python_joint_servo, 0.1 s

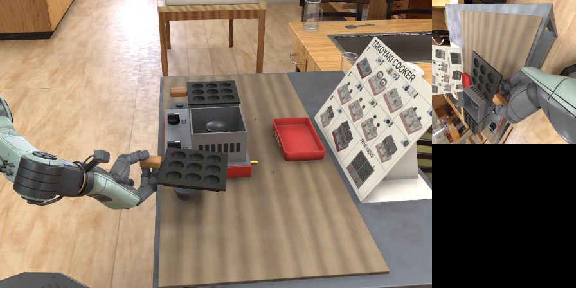R joints 81 2 100 59 -107 65, 368 -300 147, 78 62 1, 26 -31 -91, 15, tips 22 40 148, 30 80 150, 7 68 148, -14 52 67. Torso joints 705. Camera 95 -1100 719, 41 74 -53, 87 -49 0
arm.servo_j([1.405, 0.042, 1.742, 1.032, -1.862, 1.133])
arm.gripper.move(0.015)
arm.move_thumb(0.022, 0.040, 0.148)
arm.move_index(0.030, 0.080, 0.150)
arm.move_middle(0.007, 0.068, 0.148)
arm.move_ring(-0.014, 0.052, 0.067)
torso.move(0.705)

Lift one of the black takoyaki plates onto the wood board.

arm.servo_j([1.490, 0.060, 1.601, 1.014, -1.819, 0.998])
arm.gripper.move(0.000)
arm.move_thumb(0.018, 0.065, 0.138)
arm.move_index(0.029, 0.059, 0.143)
arm.move_middle(0.007, 0.061, 0.144)
